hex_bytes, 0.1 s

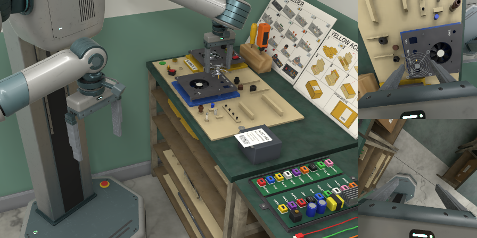R -207 727 940, 0 100 0, -64 0 -77, 128. L 182 927 1749, 1 100 0, -93 1 -37, 90. Base. Camera 1027, 1 57 82, 100 -1 0

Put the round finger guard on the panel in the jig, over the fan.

7FF8058018008008000008348FF8388008008005E9800800800
